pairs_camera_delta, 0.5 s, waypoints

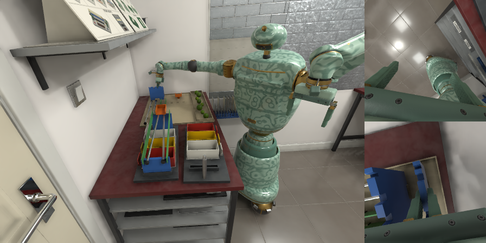R -225 -290 1555, -20 85 48, -4 -50 86, 11. L 468 -15 652, 5 87 50, -62 -36 69, 110. Base. Camera 592, -6 -86 -50

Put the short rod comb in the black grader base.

R: position x=-2 y=-60 z=-38 rotation rx=+0.0 ry=-0.1 rz=+0.0 grip=-11 | L: position x=+0 y=+0 z=+0 | base forward=+0 left=+0 turn_left=+0.0
